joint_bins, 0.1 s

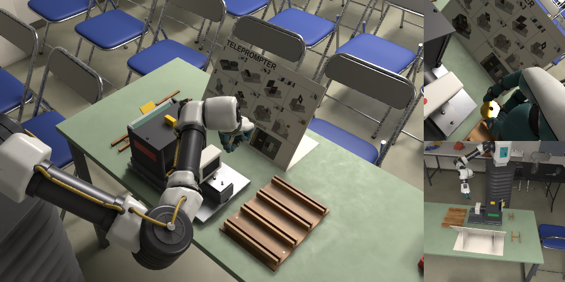R joints 1 65 110 56 -66 21, 452 -459 242, -4 3 -100, 100 -2 -4, 3, tips 11 39 121, 28 69 127, 3 45 118, -10 40 59, -21 38 54. Torso joints 442. Base. Camera -333 -744 1067, 66 28 -69, 40 -92 0

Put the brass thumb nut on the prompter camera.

126 124 119 142 138 107 0 128 128 128 128 128 128 128 128 128 128 128 128 128 128 128 128 128 128 128
